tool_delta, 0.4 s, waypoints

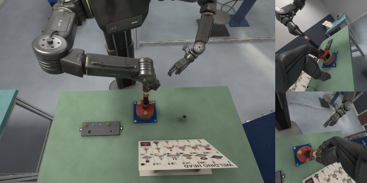R 30 595 320, -27 94 -22, 73 35 59, 10, tips 12 29 104, 21 54 105, 5 48 104, -9 36 47, -18 35 42. L 213 735 514, -30 93 -23, 74 38 55, 59, tips 13 -4 104, 20 -75 105, 5 -75 105, -8 -34 56, -18 -33 50. Base. Camera 936, -2 89 46, 100 2 0

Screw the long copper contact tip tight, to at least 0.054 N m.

R499502500499455379501t500500500i500500500r500500500l500500500 L500500500500500500499t500500500i500500500m499500500l500500500 B500500500
